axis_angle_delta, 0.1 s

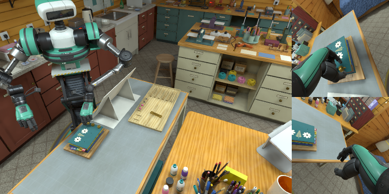R 520 -234 187, 8 1 -100, 96 26 8, 29, tips 15 25 124, 23 69 125, 6 69 125, -10 41 66, -22 39 60. L 471 44 88, 1 1 -100, -90 44 -1, 17, tips 15 -24 124, 15 -69 126, 6 -43 71, -10 -40 64, -21 -39 58. Base. Camera 1424 107 977, -74 27 -61, 33 94 1

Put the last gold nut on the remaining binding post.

right gripper: 2.9; thumb: 0.0 0.0 0.0; index: 0.0 0.0 0.0; middle: 0.0 0.0 0.0; ring: 0.0 0.0 0.0; little: 0.0 0.0 0.0
left position: -0.1 -0.1 -0.1; gripper: 1.7; thumb: 0.0 0.0 0.0; index: 0.0 0.1 0.0; middle: 0.0 0.1 0.2; ring: 0.0 0.0 0.1; little: 0.0 0.0 0.1
base: 0.0 0.0 0.0
